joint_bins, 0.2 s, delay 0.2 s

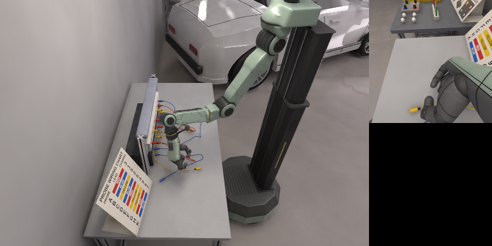R joints -17 29 73 30 -103 -22, 536 268 939, -58 -5 -81, 46 81 -37, 13, tips 22 34 129, 24 79 131, 8 52 89, -14 48 80. Torso joints 750. Base. Camera 651 1068 1977, -9 -72 -68, -99 13 -1

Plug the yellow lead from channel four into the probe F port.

127 136 100 133 127 77 28 128 128 128 128 128 128 128 128 128 128 128 128 128 128 128 128
